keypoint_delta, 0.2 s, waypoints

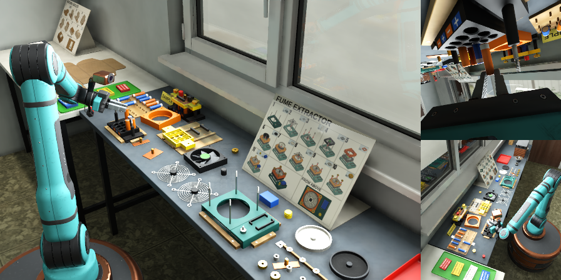R -380 793 1678, 94 33 0, 0 0 100, 17. Base. Camera 894, -1 49 87, 100 2 0

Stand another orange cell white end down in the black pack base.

R500506500500500517500500483 B500500500
